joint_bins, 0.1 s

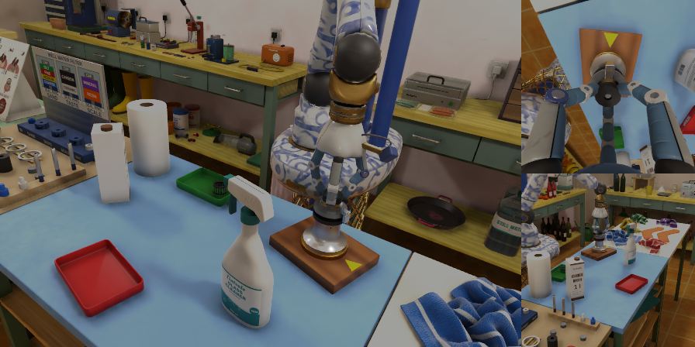R joints -32 18 -2 106 1 56 70, 430 217 148, 0 1 -100, 75 -66 0, 31, tips 0 -23 146, 20 12 146, -20 12 146. Torso joints 440. Base. Camera 1020 428 502, -75 -48 -47, -56 82 6

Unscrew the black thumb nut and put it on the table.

134 129 135 127 126 129 89 28 128 128 128 128 128 128 128 128 128 128 128 128 128
